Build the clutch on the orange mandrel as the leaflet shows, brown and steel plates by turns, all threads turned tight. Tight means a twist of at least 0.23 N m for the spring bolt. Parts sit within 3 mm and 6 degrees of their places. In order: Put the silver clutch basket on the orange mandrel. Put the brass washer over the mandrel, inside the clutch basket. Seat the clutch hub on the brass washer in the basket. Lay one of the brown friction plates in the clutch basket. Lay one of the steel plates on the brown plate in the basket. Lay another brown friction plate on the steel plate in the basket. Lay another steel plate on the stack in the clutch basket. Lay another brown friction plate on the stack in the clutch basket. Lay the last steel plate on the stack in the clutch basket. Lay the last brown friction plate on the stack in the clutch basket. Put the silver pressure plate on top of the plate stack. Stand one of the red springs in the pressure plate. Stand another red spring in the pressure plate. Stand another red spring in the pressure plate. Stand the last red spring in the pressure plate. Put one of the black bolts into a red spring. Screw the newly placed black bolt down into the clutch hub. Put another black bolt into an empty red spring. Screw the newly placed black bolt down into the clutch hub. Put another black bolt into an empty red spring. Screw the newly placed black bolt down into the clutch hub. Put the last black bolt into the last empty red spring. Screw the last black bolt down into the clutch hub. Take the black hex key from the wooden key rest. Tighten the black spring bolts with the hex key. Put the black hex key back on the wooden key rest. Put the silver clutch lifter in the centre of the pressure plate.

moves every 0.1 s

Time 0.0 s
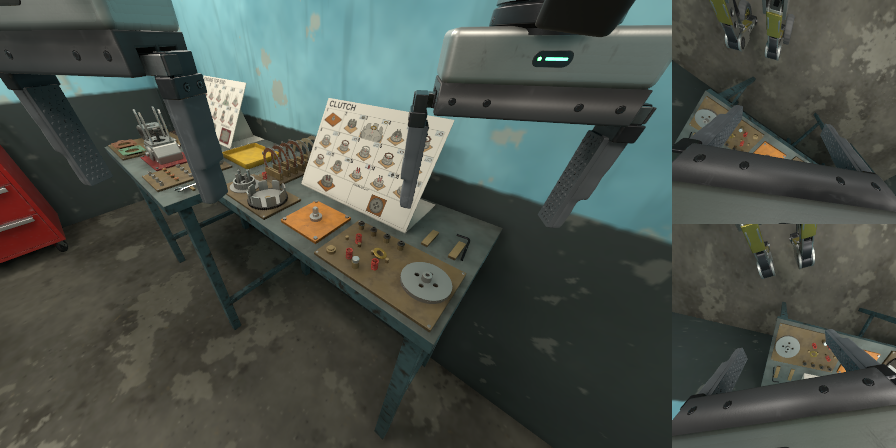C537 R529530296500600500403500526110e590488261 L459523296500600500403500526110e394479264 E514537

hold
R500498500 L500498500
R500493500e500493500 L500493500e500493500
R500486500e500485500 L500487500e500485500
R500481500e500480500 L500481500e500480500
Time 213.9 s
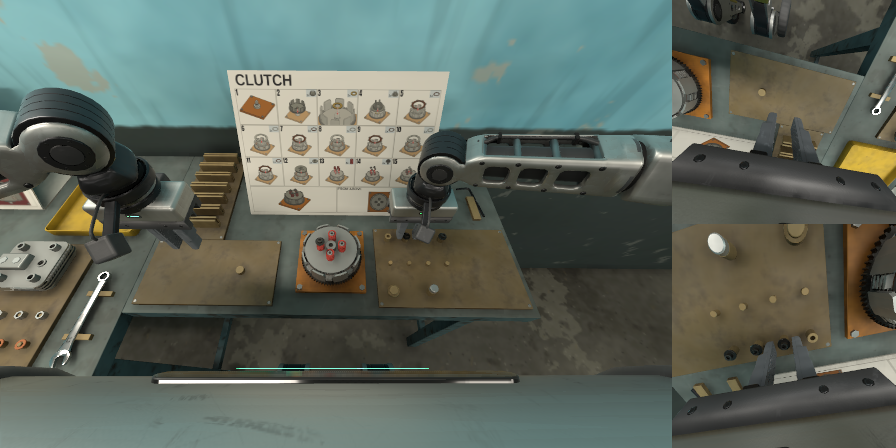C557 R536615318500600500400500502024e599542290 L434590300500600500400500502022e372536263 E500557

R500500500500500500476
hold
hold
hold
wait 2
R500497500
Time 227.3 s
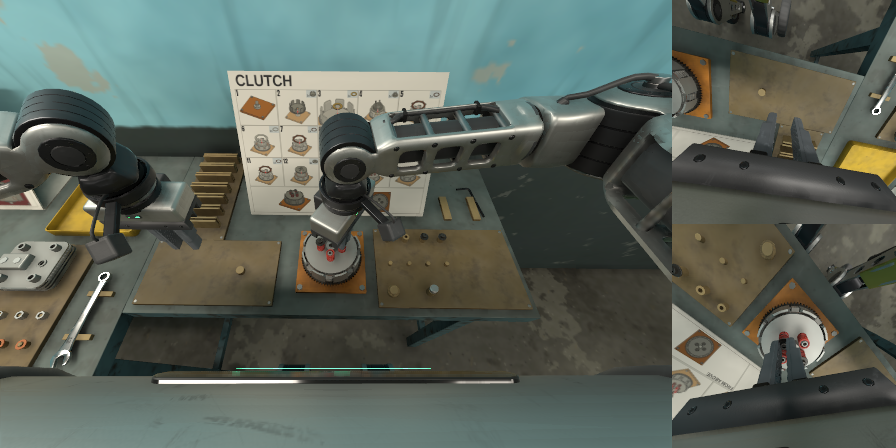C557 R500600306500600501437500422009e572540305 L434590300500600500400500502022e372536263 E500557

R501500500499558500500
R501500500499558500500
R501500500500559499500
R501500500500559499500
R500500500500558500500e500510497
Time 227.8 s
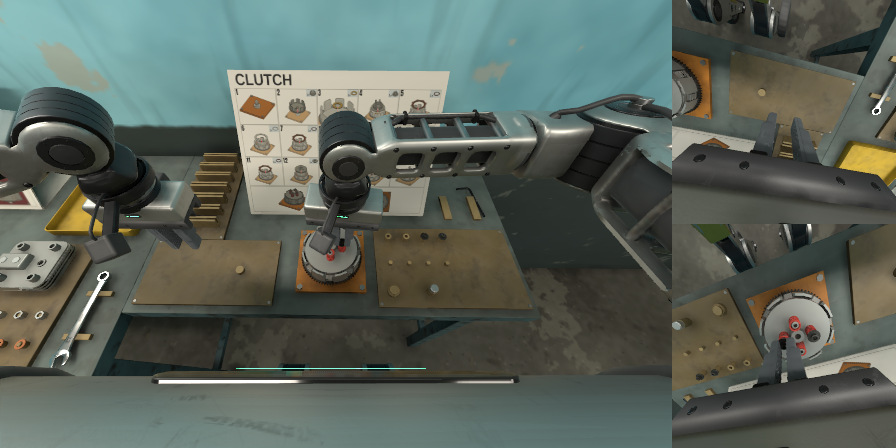C557 R500600306500600500403500522009e572545304 L434590300500600500400500502022e373536263 E500557

R501500500500558500500
R500500500500555500500
R500500500500549500500e499507498
R500500500500535500510
R500500500500516500506
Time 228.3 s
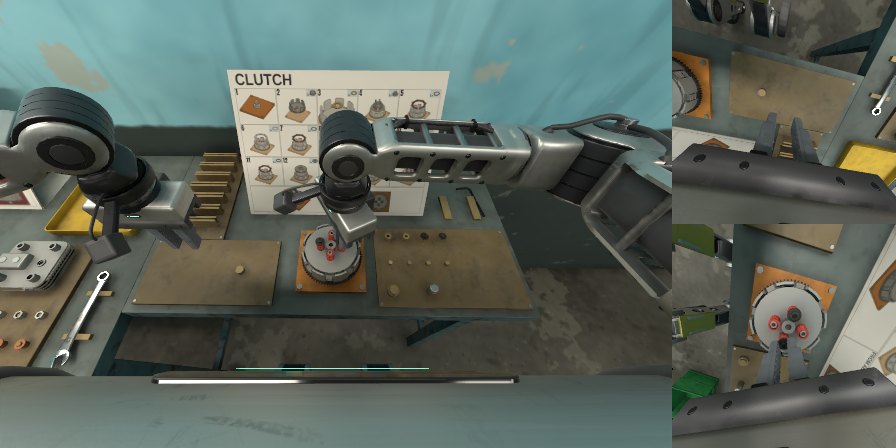C557 R500600306500600500460500592019e572549303 L434590300500600500400500502022e372536263 E500557

R500500500500504500500
hold
R500500500500490500500
R500500500500472500500
R500500500500457500500
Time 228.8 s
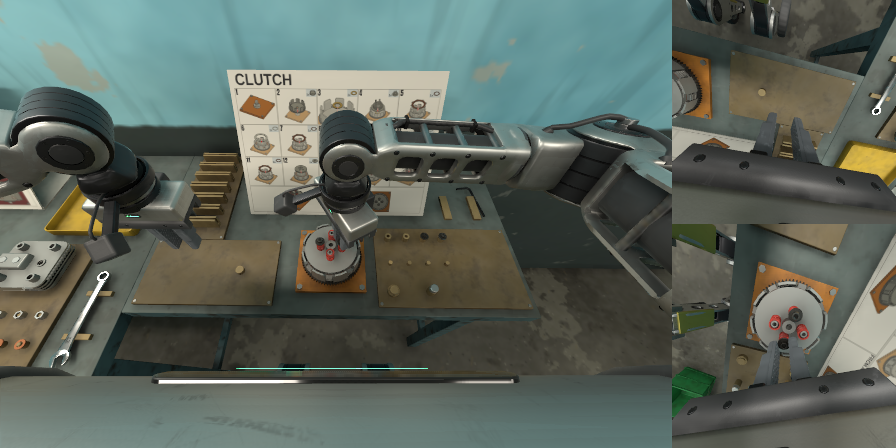C557 R500600306500600500446500584015e572548303 L434590300500600500400500502022e372536263 E500557

R500500500500447500500
R500500500500443500500e500487504
R500500500500442500500
R500500499500442500500
R500500499500441500500
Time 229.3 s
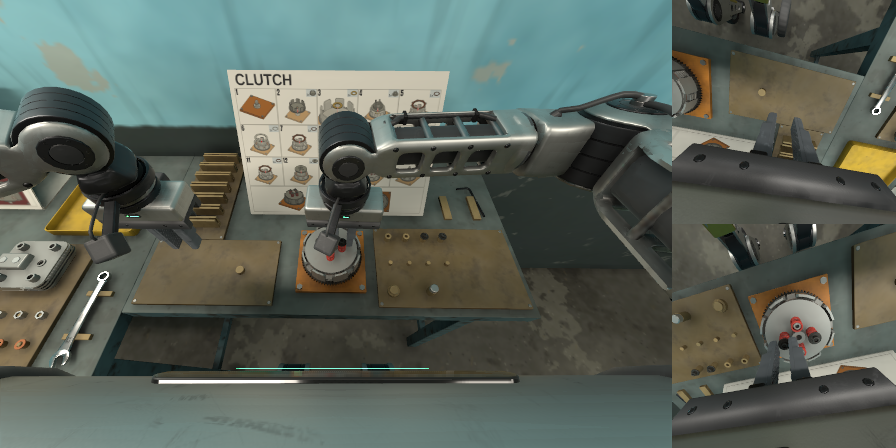C557 R500600306500600500400500494015e572543305 L434590300500600500400500502022e372536263 E500557

R500500500500441500500e500488503
R500500500500442500500
R500500501500442500500
R500500500500442500500
R500500500500442500500
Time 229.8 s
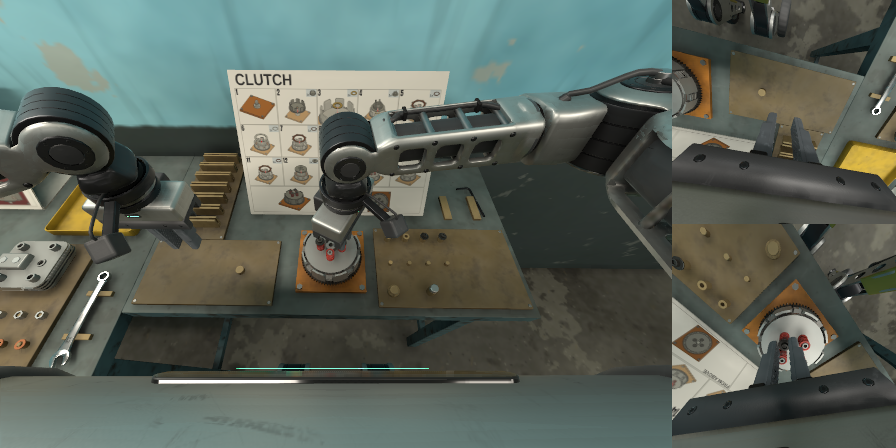C557 R500600306500600500461500408015e572538306 L434590300500600500400500502022e372536263 E500557

R500500500500441500500e498490502
R500500500500441500500
R500500500500442500500
R500500500500442500500
R500499500500442500500
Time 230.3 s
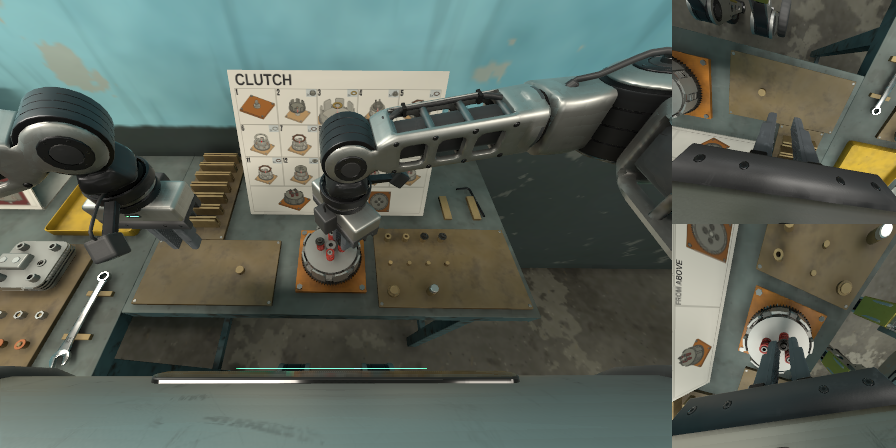C557 R500600306500600500565500424015e571534306 L434590300500600500400500502022e372536263 E500557

R500500500500442500500e498492501
R500500500500441500500
R500500500500441500500
R500500500500442500500
R500500500500445500500
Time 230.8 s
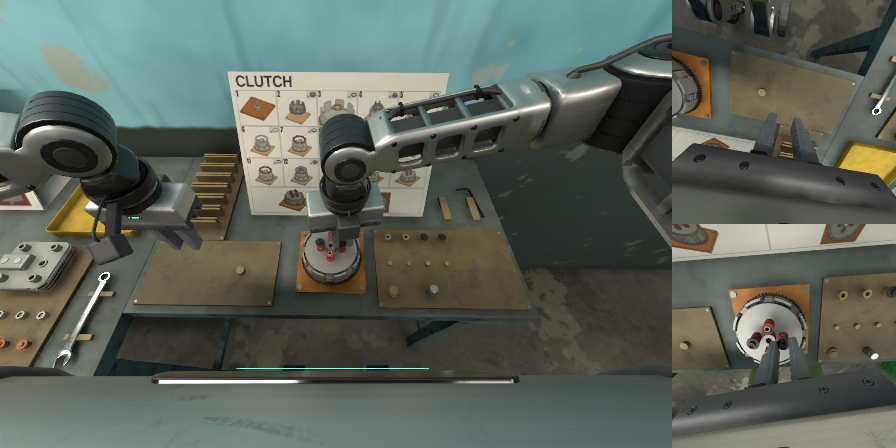C557 R500601306500600500597500525015e571531307 L434591300500600500400500502022e372536263 E500557

R500500500500451500500e499493501
R500500500500465500500
R500500500500484500500
hold
hold
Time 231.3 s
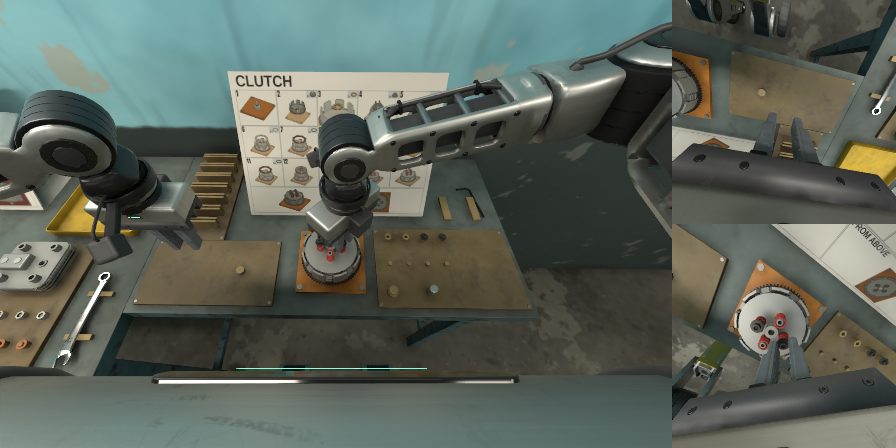C557 R500601306500600500571500570015e570529307 L434590300500600500400500502022e372536263 E500557

R500500500500500500485
hold
hold
hold
R500500500500503500500
